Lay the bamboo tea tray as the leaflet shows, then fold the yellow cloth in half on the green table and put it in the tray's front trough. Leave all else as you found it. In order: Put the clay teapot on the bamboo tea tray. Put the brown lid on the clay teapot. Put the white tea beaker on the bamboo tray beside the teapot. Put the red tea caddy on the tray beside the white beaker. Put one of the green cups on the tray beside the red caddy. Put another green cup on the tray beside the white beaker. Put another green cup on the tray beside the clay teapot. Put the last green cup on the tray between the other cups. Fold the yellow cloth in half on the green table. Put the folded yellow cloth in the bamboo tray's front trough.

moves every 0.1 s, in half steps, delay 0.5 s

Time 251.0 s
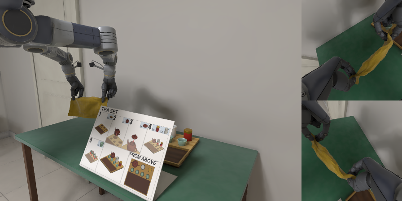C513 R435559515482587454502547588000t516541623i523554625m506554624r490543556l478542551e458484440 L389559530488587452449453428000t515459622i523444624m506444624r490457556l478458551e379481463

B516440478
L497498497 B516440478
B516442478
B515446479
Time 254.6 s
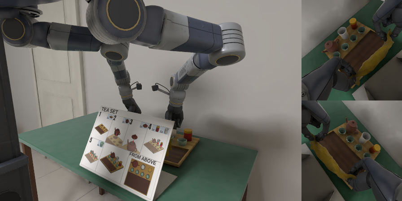C513 R517583454473587458519547586000t516541623i523554625m506554624r490543556l478542551e549490386 L475583477479587456437453438000t515459622i523444624m506444624r490457556l478458551e470488419

R519542536524504492500e485534505 L519542536518496484500
R517538529522504493500e486532501 L513538531516496485500
R511530521517504496500 L510530522514498488500
R505516510508502497500 L505516513
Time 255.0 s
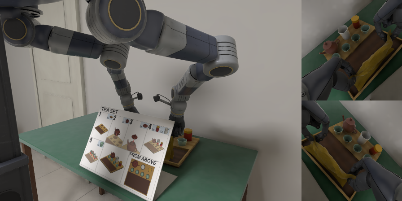C513 R521594461476591467521538590000t516541623i523554625m506554624r490543556l478542551e547498387 L479595484485591462435462435000t515459622i523444624m506444624r490457556l478458551e468495423

hold
R499498499501500499500 L499498499501500499500
hold
hold
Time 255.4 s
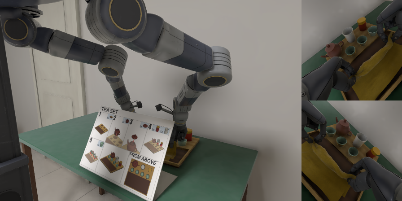C513 R526604469479596484525521594000t516541623i523554625m506554624r490543556l478542551e543506388 L484604493497596474433479429000t515459622i523444624m506444624r490457556l478458551e465504428

hold
hold
R497496500
hold
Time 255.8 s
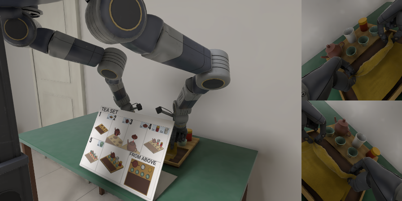C513 R526605470480597485526520595000t516541623i523554625m506554624r490543556l478542551e543507388 L484605494498597475433480429000t515459622i523444624m506444624r490457556l478458551e465505428

R496498499
Rm500497499
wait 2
R500478503 L500478503
R505458507 L505458507
R508448510i500496499 L508448510
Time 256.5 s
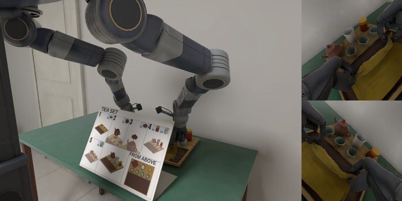C513 R526605470480597485526520595000t516541623i523554625m506554624r490543556l478542551e543507388 L484605494498597475433480429000t515459622i523444624m506444624r490457556l478458551e465505428

R506446511e510470504 L508448512
R508446515e507468507 L511446515e509466508
R511446518t500507498 L509446517e508464510
R511446521i499496498 L511448521
R511450521 L511452524
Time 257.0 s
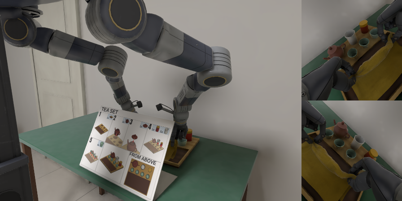C513 R527601471480597485526520595000t516541623i523554625m506554624r490543556l478542551e544505388 L485601494498597475433481429000t515459622i523444624m506444624r490457556l478458551e466502427

R509460519m500496499 L511460521
R508470518 L509470517
R502482510 L503484508
hold
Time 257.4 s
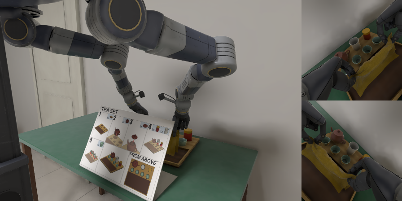C513 R529589474480597485526520595000t516540623i524554625m506554624r490543556l478542551e546498388 L487589498498597475433480429000t515459622i523444624m506444624r490457556l478458551e468495428

hold
R499498499
hold
hold
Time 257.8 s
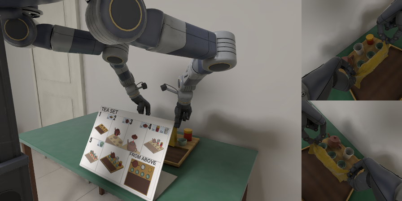C513 R532580479480597485526520595000t516541623i524554625m506554625r490543556l478542551e546495390 L490580502498597475433480429000t515459622i523444624m506444624r490457556l478458551e468491430

hold
R495520493 L494520495
R491540486e493520502 L491540486e494520503
R483542474e497516497 L485542475e497518494
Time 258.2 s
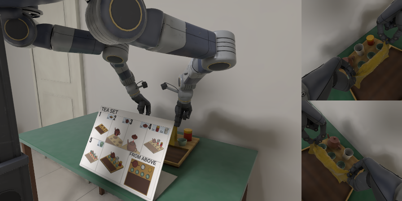C513 R532580479480597485526520595000t516541623i524554625m506554625r490543556l478542551e546494390 L490580503498597475433480429000t515459622i523444624m506444624r490457556l478458551e468491430

R477534463497500500500e502510489 L479532464499500501500e501514482
R472526453493500502500e505506486 L474524454496500504500e502510477
R471518452490500502500e505502488 L472520450493500507500e502506477
R472524456490500502500e501506496 L474524454492500509500
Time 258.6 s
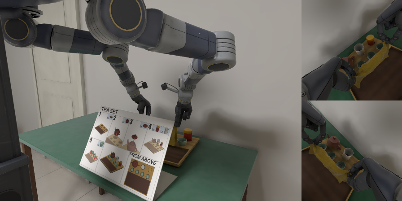C513 R532581479480597485526520595000t516541623i524554625m506554625r490543556l478542551e546495390 L490582502498597475433480429000t515459622i523444624m506444624r490457556l478458551e468492430

R476534461489500503500 L477534460490500508500
R482542470489500503500 L482542470492500506500
R486548477493500502500 L485548478495500506500
R488546484 L488546484
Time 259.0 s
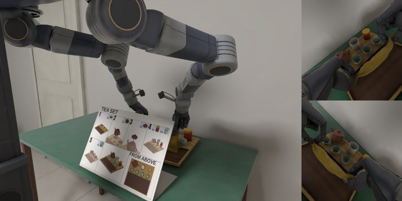C513 R528590472479596483526522594000t516541623i524554625m506554625r490543556l478542551e547497387 L486590495497596473433478429000t515459622i523444624m506444624r490457556l478458551e468495426

R491536489 L492538488e493518507
R495520493 L495520493e496508507
hold
hold
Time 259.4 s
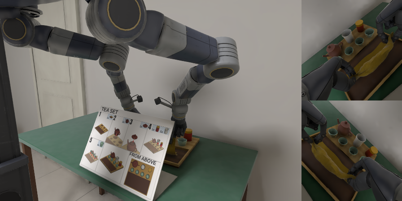C513 R523597463477594475525530592000t516541623i524554625m506554625r490543556l478542551e547500386 L481597486491594468435470431000t515459622i523444624m506444624r490457556l478458551e468498423

hold
hold
hold
hold
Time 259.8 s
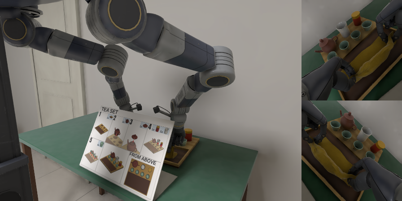C513 R522605460477594474525531592000t516541623i524554625m506554625r490543556l478542551e545505386 L480605484490594467435468431000t515459622i523444624m506444624r490457556l478458551e466502423

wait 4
Ri499496499m500497498 L497498500t501496499i500502500
R496496499t500498500i500504501m500504500r500499502l500500501 L499496499t500504501i501495501m500496501r500502502l500500501
Rt499485501i500515501m500515501r500499504l501498505 Lt500516502i501486502m500486502r500502504l501502505
Rt499478501i500516500m500520501r500498508l501497506 Lt499522502i501482501m500481502r500502509
R499498499i500517500l501498506 Li500486500l500501503
Rr500499505 Lm500493500r500501505l500500502
Lr500500502l500500502
Rl500500501
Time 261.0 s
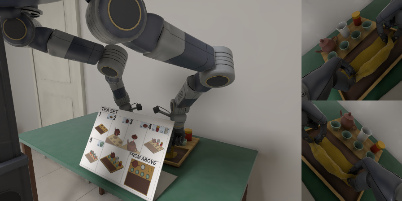C513 R521605460477594474525531592001t516540623i524556625m506556625r490542557l478541552e545505386 L480605484490594467435468431004t516461623i523442625m506442624r490458557l478458552e466502423

Rr500500501 Ll500500502
hold
hold
Ll501501501
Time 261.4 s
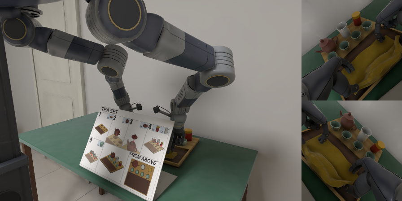C513 R522605460477594474525531592041t515519624i524575626m506575625r490540565l479539559e545505386 L480605484490594467435468431041t515481624i524425625m507425626r490460565l478460557e466502423

R497500497 L497500500
R494506492 L497506500
R491510489 L497510500
R492510490 L499510499
R497508497 L499508499
R502504504 L499504501
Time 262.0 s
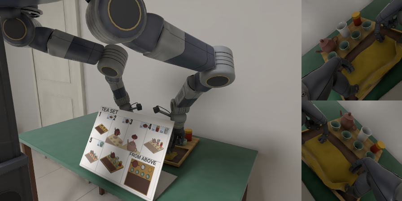C513 R522605460477594474525531592042t515518624i524575626m506575626r490540566l479539559e545505386 L480605484490594467435468431042t515482624i524425625m507425626r490460566l478460559e466502423

R503500508m500501500e494500513 L500502506
R505500513m500502500 L502500507
R508500518 L503500508
R508500515m500503501 L503500508
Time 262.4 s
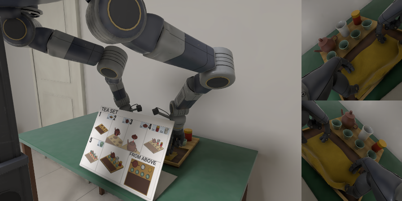C513 R521607459477594474525531592042t515518624i524575626m506575626r490540566l479539559e545506385 L480607484490594467435468431042t515482624i524425625m507425626r490460566l479461560e466503424

R506498511 L502500507m500498500
Rm500504501 Lm499497500
R499500501
Lm500497501
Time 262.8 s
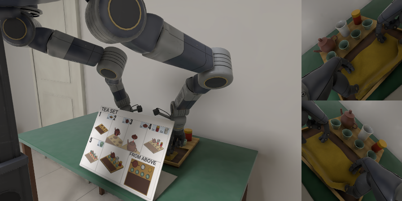C513 R522607461477594474525531592041t515518624i524575626m506574625r490540566l479539559e543507388 L481607485490594467435468431042t515482624i524425625m507426625r490460566l479461560e465504425

hold
R499496499m500504501 L497496500m500497501
R500480500 L497480503m500497501
R503458500 L496458504m500498501
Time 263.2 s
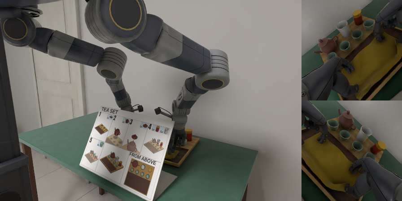C513 R523607464477594474525531592042t515518624i524575626m506574625r490540566l479539559e543507388 L481607486490594467435468431042t515482624i524425625m506426625r490460566l479461560e465504426

R503432497m500499500e522456493 L493434502m500501500e515458492
R502416491m500498500e526444489 L489418498e518446489
R502410489m500497500e526444483 L488410495m500502499e515442484
R499410489e522444482 L488410495
R498414490 L490414496m500501500
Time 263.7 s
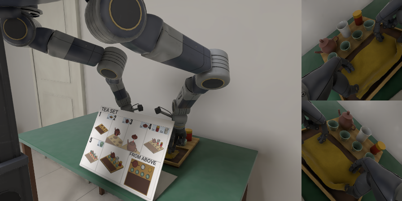C513 R524606464477594474525531592043t515518624i524575626m506578626r490540566l479539559e543506388 L481606487490594467435468431043t515482624i524425625m506423625r490460566l479461560e465504426

R497422492 L489422498
R498440493 L491442498
R497460494 L494462497499500499500
R497480497 L496480499
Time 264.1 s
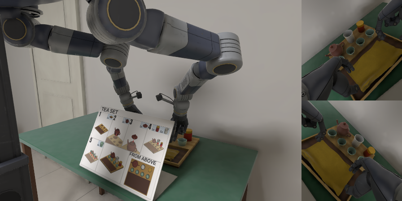C513 R525589463477594475525531592042t515518624i524575626m506576626r490540566l479539559e549495385 L480589487490594467435469431043t515482624i524425625m506424625r490460566l479461560e469492422

hold
hold
hold
hold
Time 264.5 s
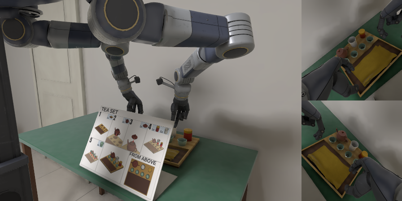C513 R525572461477594475525531592042t515518624i524575626m506575626r490540566l479539559e552485380 L478572486490594467435469431042t515482624i524425625m506425625r490460566l479461560e470483418

hold
hold
hold
hold
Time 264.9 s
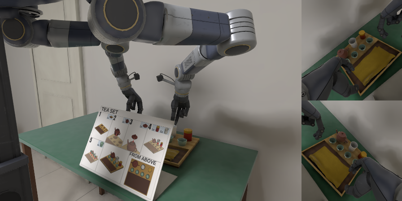C513 R525570460477594474525531592042t515518624i524575626m506575626r490540566l479539559e553484380 L478570486490594466435469431042t515482624i524425625m506425625r490460566l479461560e471482418

hold
hold
hold
hold
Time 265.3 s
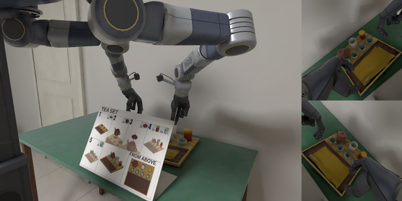C513 R525570460477594474525531592042t515518624i524575626m506575626r490540566l479539559e553484380 L478570486490594466435469431042t515482624i524425625m506425625r490460566l479461560e471482418

hold
hold
hold
hold
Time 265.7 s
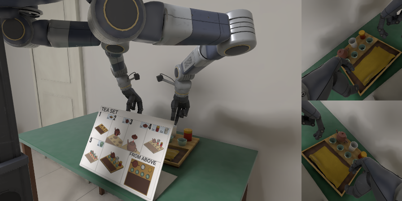C513 R525570460477594474525531592042t515518624i524575626m506575626r490540566l479539559e553484380 L478570486490594466435468431042t515482624i524425625m506425625r490460566l479461560e471482418

done
